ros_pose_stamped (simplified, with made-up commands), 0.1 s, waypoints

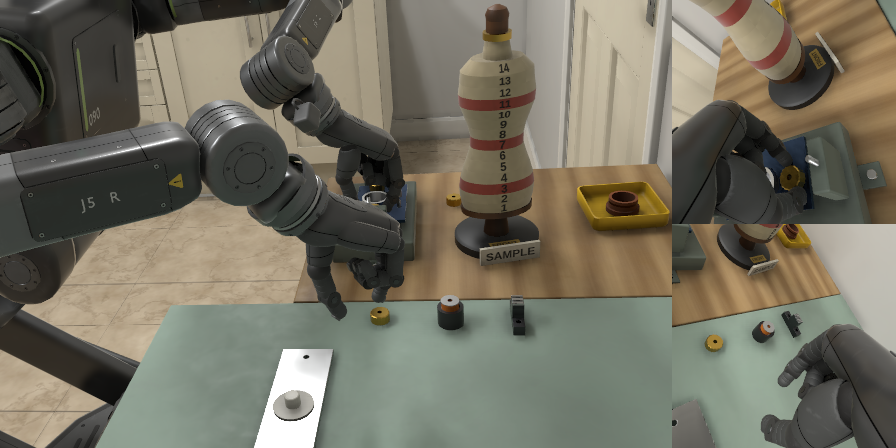R 473 -325 103, 0 0 -100, 82 57 0, 17, tips 15 24 124, 15 70 126, 7 43 74, -10 41 66, -22 39 60. L 466 -45 60, -1 -1 -100, -96 -29 1, 12, tips 16 -27 124, 16 -64 125, 6 -44 66, -10 -42 58, -22 -40 53. Base. Camera 559 -919 518, -15 86 -48, 99 11 -10
right_pose: {position: {x: 0.4730, y: -0.3250, z: 0.1028}, orientation: {x: -0.462, y: -0.887, z: -0.001, w: 0.002}}
right_gripper: {position: 0.0172}
right_thumb: {thumb_x: 0.0148, thumb_y: 0.0242, thumb_z: 0.1244}
right_index: {index_x: 0.0149, index_y: 0.0695, index_z: 0.1256}
right_middle: {middle_x: 0.0065, middle_y: 0.0433, middle_z: 0.0736}
right_ring: {ring_x: -0.0097, ring_y: 0.0407, ring_z: 0.0656}
right_little: {little_x: -0.0215, little_y: 0.0393, little_z: 0.0596}
left_pose: {position: {x: 0.4665, y: -0.0446, z: 0.0596}, orientation: {x: 0.804, y: -0.595, z: 0.000, w: 0.006}}
left_gripper: {position: 0.0121}
left_thumb: {thumb_x: 0.0160, thumb_y: -0.0272, thumb_z: 0.1240}
left_index: {index_x: 0.0162, index_y: -0.0645, index_z: 0.1248}
left_middle: {middle_x: 0.0062, middle_y: -0.0443, middle_z: 0.0655}
left_ring: {ring_x: -0.0099, ring_y: -0.0419, ring_z: 0.0583}
left_little: {little_x: -0.0218, little_y: -0.0401, little_z: 0.0532}
base: {forward: 0.0000, left: 0.0000, turn_left: 0.000}

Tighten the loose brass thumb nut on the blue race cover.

right_pose: {position: {x: 0.4734, y: -0.3253, z: 0.1025}, orientation: {x: -0.464, y: -0.886, z: -0.001, w: 0.002}}
right_thumb: {thumb_x: 0.0150, thumb_y: 0.0243, thumb_z: 0.1245}
right_index: {index_x: 0.0147, index_y: 0.0694, index_z: 0.1256}
right_middle: {middle_x: 0.0065, middle_y: 0.0434, middle_z: 0.0739}
right_ring: {ring_x: -0.0097, ring_y: 0.0407, ring_z: 0.0653}
right_little: {little_x: -0.0214, little_y: 0.0394, little_z: 0.0596}
left_pose: {position: {x: 0.4664, y: -0.0446, z: 0.0605}, orientation: {x: 0.942, y: -0.335, z: -0.003, w: 0.001}}
left_gripper: {position: 0.0119}
left_thumb: {thumb_x: 0.0149, thumb_y: -0.0262, thumb_z: 0.1250}
left_index: {index_x: 0.0152, index_y: -0.0625, index_z: 0.1258}
left_middle: {middle_x: 0.0062, middle_y: -0.0433, middle_z: 0.0745}
left_ring: {ring_x: -0.0099, ring_y: -0.0399, ring_z: 0.0663}
left_little: {little_x: -0.0208, little_y: -0.0391, little_z: 0.0592}
base: {forward: -0.0002, left: -0.0003, turn_left: 0.000}
